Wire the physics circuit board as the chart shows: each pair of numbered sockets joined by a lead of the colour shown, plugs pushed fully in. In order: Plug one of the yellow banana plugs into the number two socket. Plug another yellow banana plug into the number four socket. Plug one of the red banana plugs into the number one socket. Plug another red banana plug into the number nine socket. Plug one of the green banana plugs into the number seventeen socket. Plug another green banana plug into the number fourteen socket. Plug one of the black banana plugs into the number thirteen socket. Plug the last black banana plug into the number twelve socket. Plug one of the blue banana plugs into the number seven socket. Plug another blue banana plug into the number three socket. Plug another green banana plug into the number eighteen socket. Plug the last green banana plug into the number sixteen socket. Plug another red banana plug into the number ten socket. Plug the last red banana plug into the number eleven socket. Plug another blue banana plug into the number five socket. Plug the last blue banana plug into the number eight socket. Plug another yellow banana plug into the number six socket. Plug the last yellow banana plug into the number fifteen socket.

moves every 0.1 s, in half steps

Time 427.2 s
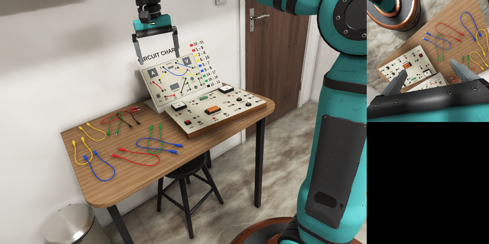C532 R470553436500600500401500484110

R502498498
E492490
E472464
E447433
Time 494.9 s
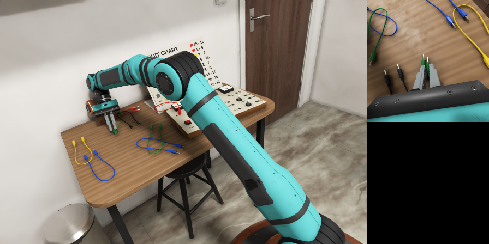C532 R398632465520582446406501466009

R501508496499500502500
R502498494
R503472492
R510436483504502501500
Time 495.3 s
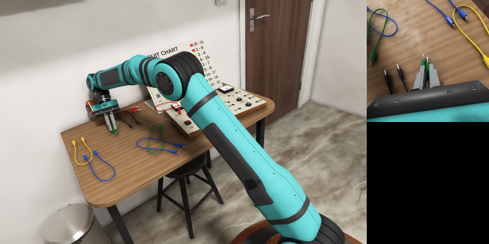C532 R398632465520582446406500466009

R525396466516506499500
R540374450526512495500
R554366436534518491500
R559364427539522490500
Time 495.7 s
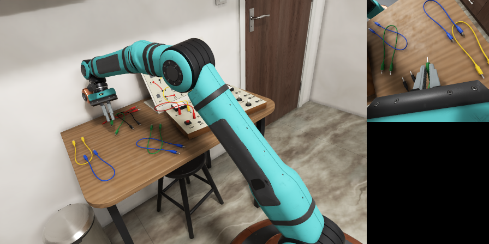C532 R403614458519587455404506472009

R562364424543524493500
R564364423547526495500
R564364425548528496500
R561362426548530500500
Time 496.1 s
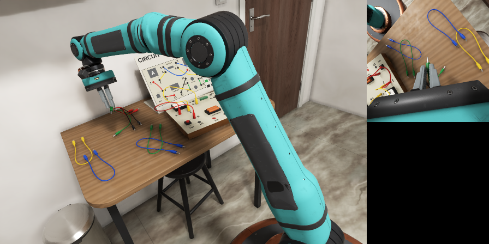C532 R413591445517596476402515490009

R557358429549528506500
R555356433546526510500
R555356435542524516500
R549366441536520517500
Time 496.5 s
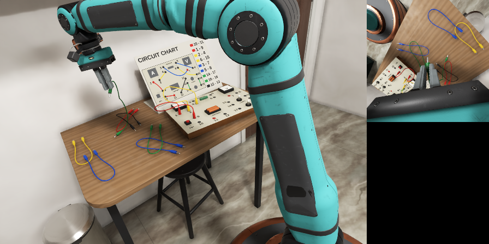C532 R422568434510599501401510510009

R542386450529514515500
R529418463519510511500
R517452478
R509478489503502503500
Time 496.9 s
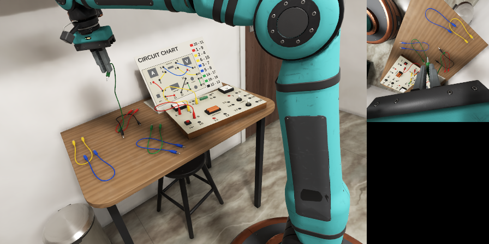C532 R428552427503599513402501518009

hold
hold
hold
hold
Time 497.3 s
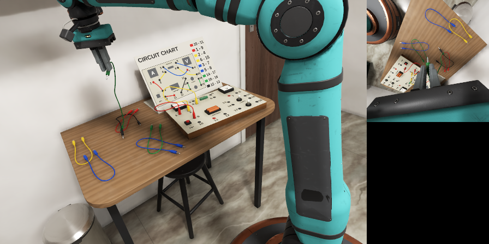C532 R428552427503599513402500518009

hold
hold
hold
hold
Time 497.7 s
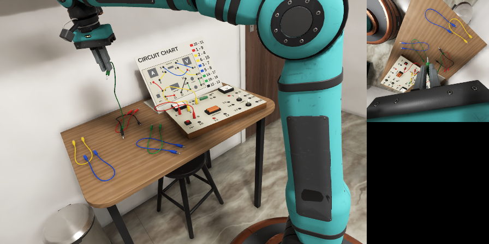C532 R428552427503599513402500518009

hold
hold
hold
R528494515504504502500
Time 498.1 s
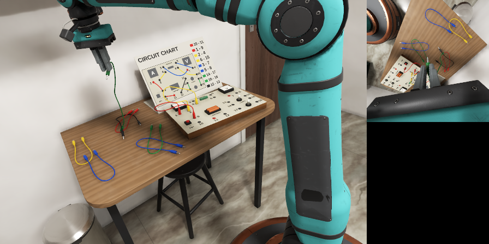C532 R428552427503599513402500518009

R557488534507510504500
R593480559512516504500
R617474573516522504500
R634474584518524505500
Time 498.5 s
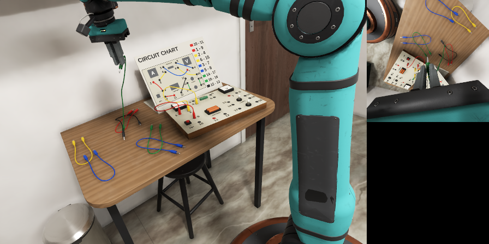C532 R440550435502598518403497525009

R640472589521526505500
R643474591523526504500
R643472591525526502500
R646472592528526501500
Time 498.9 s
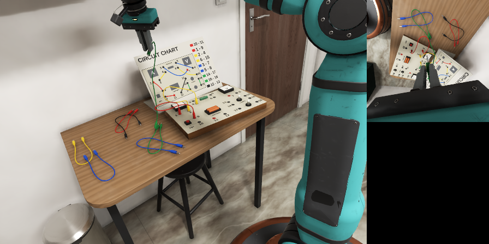C532 R464546450502596529408490539009

R645472593528526500500
R648472592529526499500
R646472594529524497500
R647470593531524496500
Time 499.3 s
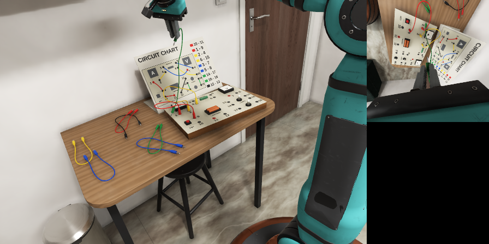C532 R488542466507590543415483550009

R647470593532524494500
R646472595532524492500
R646472595531522490500
R647472594530522488500
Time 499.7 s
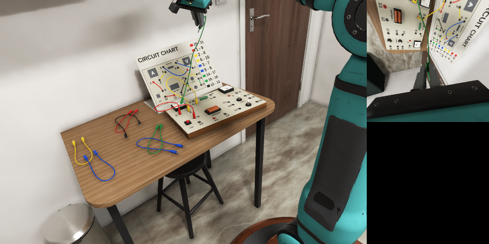C532 R512537483516581556422476557009

R648470592530520488500
R646470592529520486500
R647470592527518486500
R645472593526516484500
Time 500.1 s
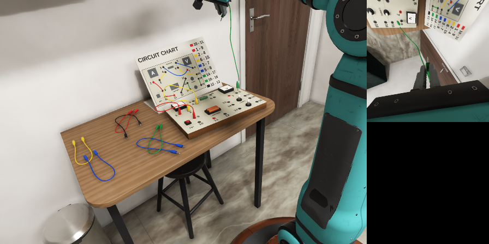C532 R533533496527571565426472561009

R645472594525516484500
R645472592524514482500
R644470592523514481500
R642472592520512481500
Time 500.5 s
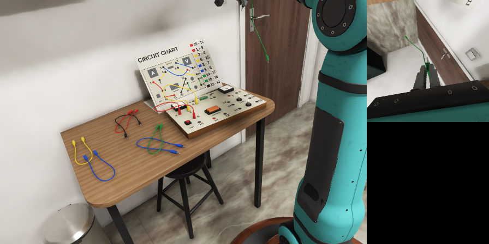C532 R560529514540558571429470564009

R636472586520510480500
R612482571515508484500
R576488547510504488500
R539496524507502493500
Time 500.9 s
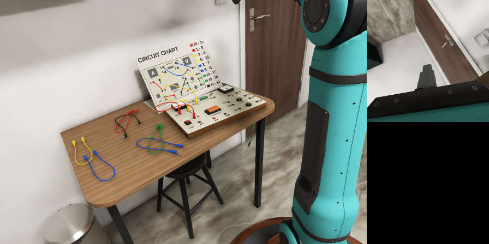C532 R580526527548548573430470565000

hold
R503496500
hold
R499498499500500500500
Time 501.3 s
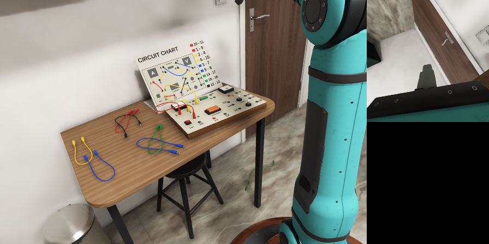C532 R582525528549546574430470564000

hold
hold
hold
hold
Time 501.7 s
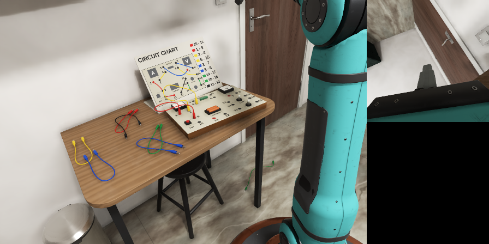C532 R582526528548546574430470565000

R490524481488502511530
R479554467477506525500
R470582451460510542500
R464594446447512555500
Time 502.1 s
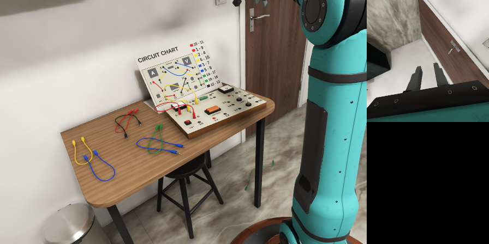C532 R579535523543563564437470572030

R460598444438514563500
R459594445434514567500
R459590444433514569500
R460588445432514568500
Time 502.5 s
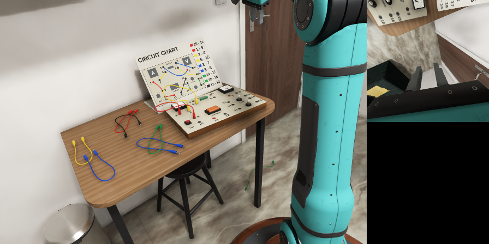C532 R572551514516593532454478586030

R459590441434514568500
R459594442436512566500
R462586445447510555500
R471572451457508538500
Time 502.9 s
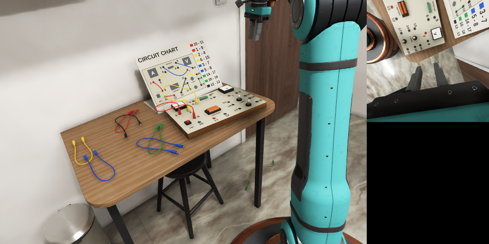C532 R566567505483599499465495593030

R479544468474506524500
hold
hold
R498500497
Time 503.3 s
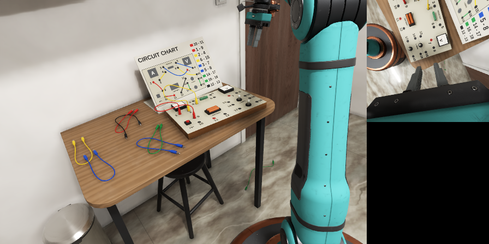C532 R564571502476597491467500594030

hold
hold
hold
hold
R496498498
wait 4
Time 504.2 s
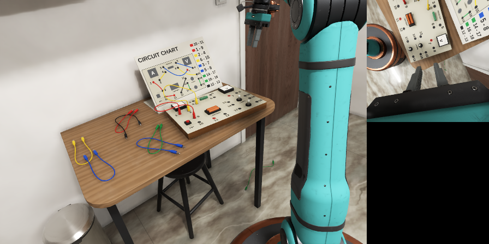C532 R563572503476597491467500594030

B503496500
B508490500
B514483500
B519476500
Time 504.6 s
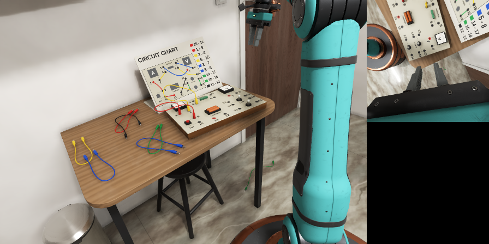C532 R566572506476597491467500594030

B524469501
B529463501
B533458500
B537454500
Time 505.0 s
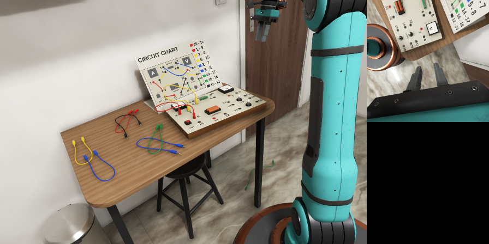C532 R580572521476597491467500594030

B540451500
B542448500
B543446501
B543445501
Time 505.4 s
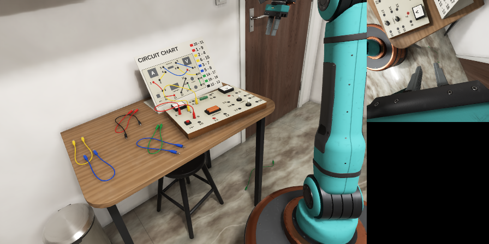C532 R599572542476597491467500594030

B543445500
B542447500
B540449500
B538452501
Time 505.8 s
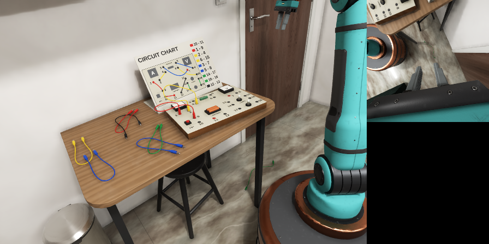C532 R618572564476597491467500594030

B535456501
B531461500
B526467500
B521473500
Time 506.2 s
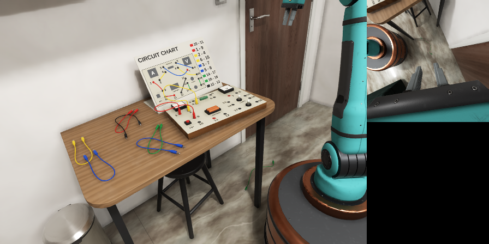C532 R633572580476597491466500594030

B516480500
B511487500
B505494500
hold
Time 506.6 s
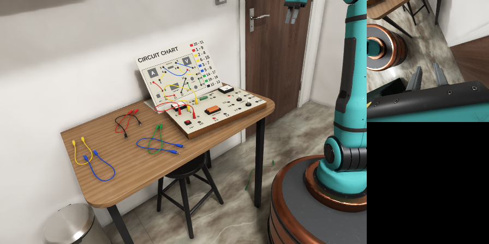C532 R638572586476597491466500594030

hold
R500528490495496494500
R502564479491490487500
R500606464484480477500
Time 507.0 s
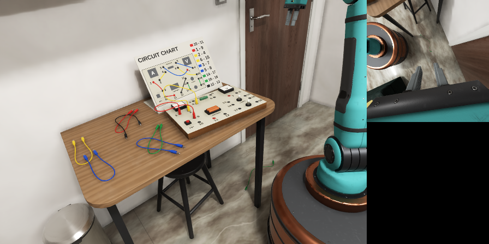C532 R638576585479597489465503593030

R500632454482472467500
R501648451479462459500
R501656451477454453500
R504656454476446450500
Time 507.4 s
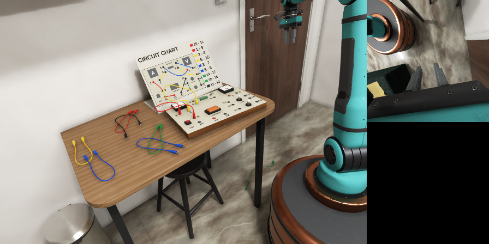C532 R639600577503597475450523583030

R503656461476438449500
R503652468474432447500
R503646477472430448500
R502640484470428451500
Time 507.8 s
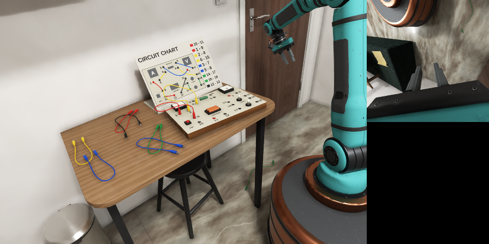C532 R639626572542585470435552555030

R503634490468426454500
R501630495467424457500
R501626497465424459500
R501622497463424460500
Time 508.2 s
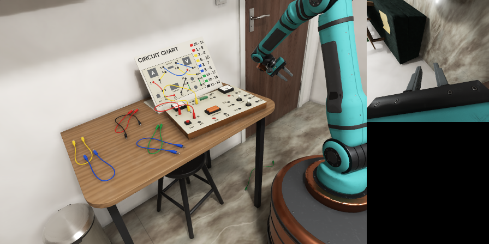C532 R640647571571568478435574519030

R502620500461424462500
R500620500458424466500
R500620500455426467500
R500620502454426469500
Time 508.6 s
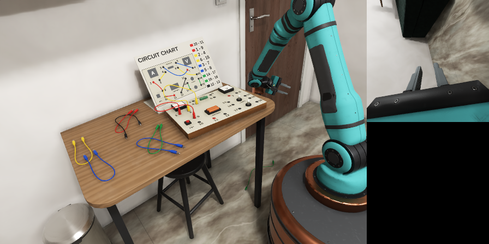C532 R640670571589545504458585469030

R500622502453426471500
R500624502450426472500
R500628500449426475500
R498632499446428478500
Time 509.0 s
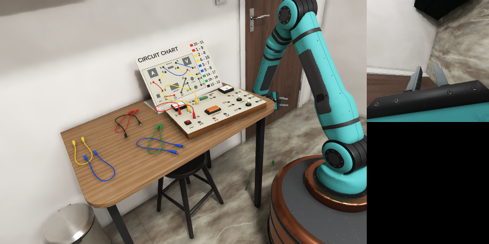C532 R640688572589535528489578438030

R496636498445428480500
R493642496444428481500
R489648495443428484500
R485656490444428486500
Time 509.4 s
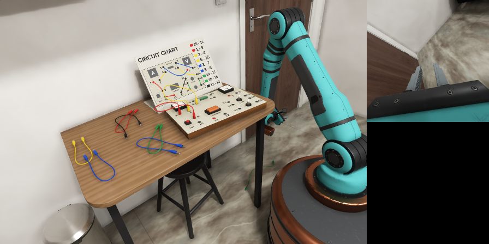C532 R639715572574539554534549419030

R482662487443428489500
R476666484444430493500
R472670481446432494500
R468672478449434496500
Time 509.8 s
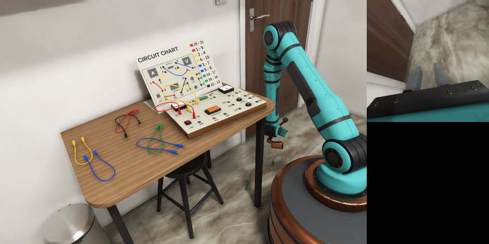C532 R636740570555552565564523427030

R465672476453438497500
R466668476459444500500
R466660476464450500500
R471634479471462502500
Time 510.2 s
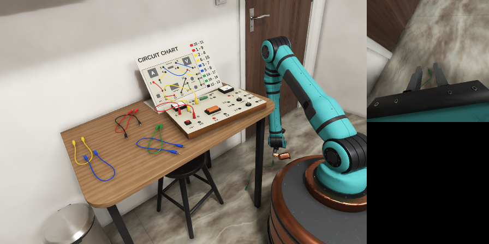C532 R629772566531570564588503453030

R478602484480472502500
R486560490488484502500
hold
hold
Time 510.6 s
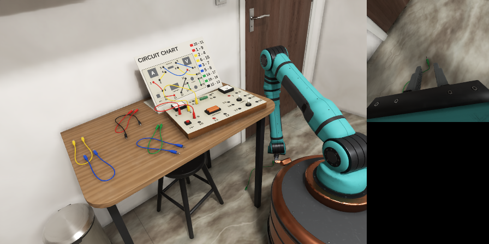C532 R626786564523576561593500464030

hold
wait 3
R502498502
R502498504
hold
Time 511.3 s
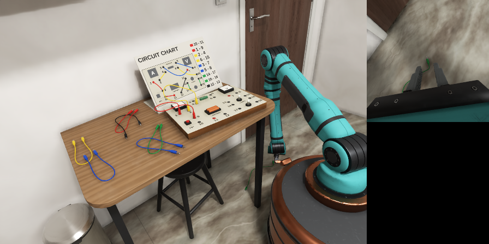C532 R626786564523576560594500465030

hold
hold
R503518514
R505542530
R509574551
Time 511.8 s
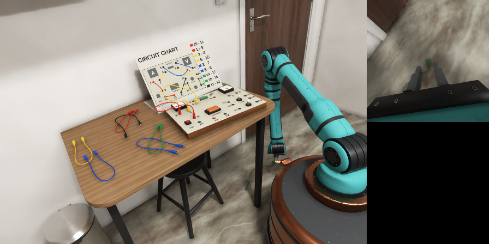C532 R627789566523576560594500465030

R512594565
R513602567
R512600559
R508586541
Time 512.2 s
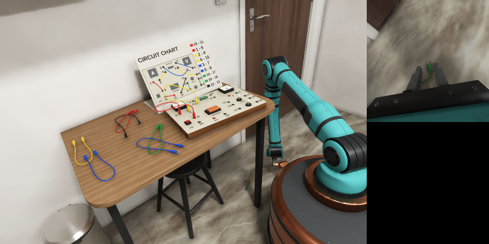C532 R629803576523576560593500465030

R504568522
R501540508500500500500
hold
hold
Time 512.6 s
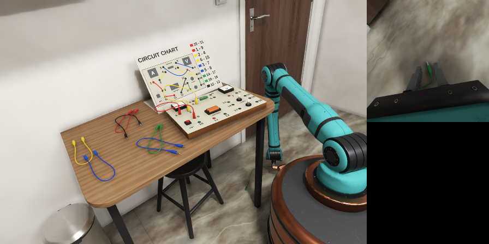C532 R629814580523576560593500464030

hold
hold
R500520502500500500493
R500540502
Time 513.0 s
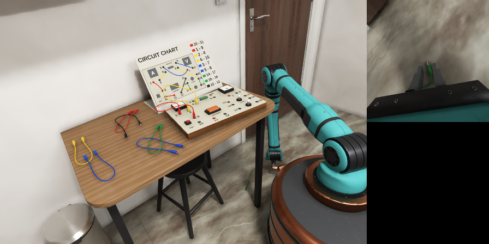C532 R629816580523576560593500464023

R500550502
R500544500
R500528500
hold
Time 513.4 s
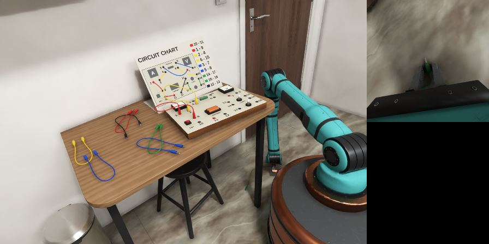C532 R630824580523576560593500464023

hold
R500500500500500500477
hold
R500498500
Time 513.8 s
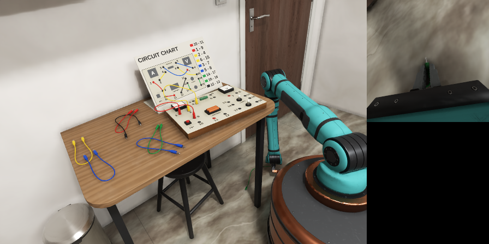C532 R629824580523576560593500464010

hold
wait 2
R500468500500502500500
R500432500500504502500
R500388500500510502500
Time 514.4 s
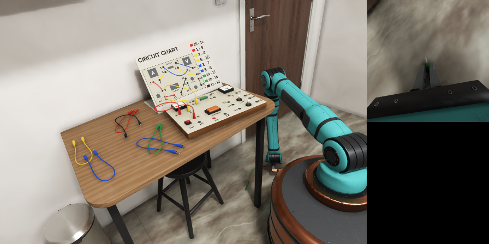C532 R629820580523577560593500464010

R500358500500518502500
R500342500500524502500
R502334500501530504500
R502332500499534504500
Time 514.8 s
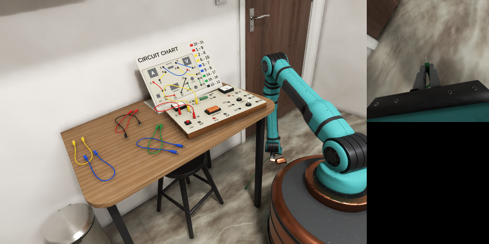C532 R629799580528577558589501455010

R502330500499536504500
R500330500499538504500
R502330499500540506500
R502330499500542506500
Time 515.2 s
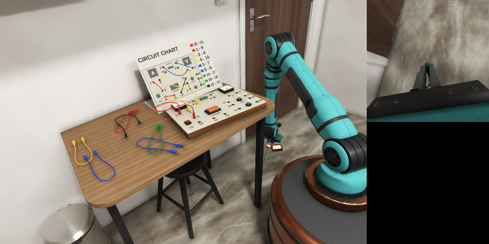C532 R630767580538578549576504435010

R501330497500544506500
R499330498501546506500
R498330496499548507500
R496332493500550507500
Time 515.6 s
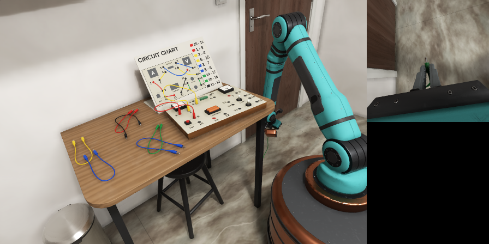C532 R630742580546579540559506420010

R495332489500552507500
R490332485499552508500
R488332478498552507500
R486332475499554507500
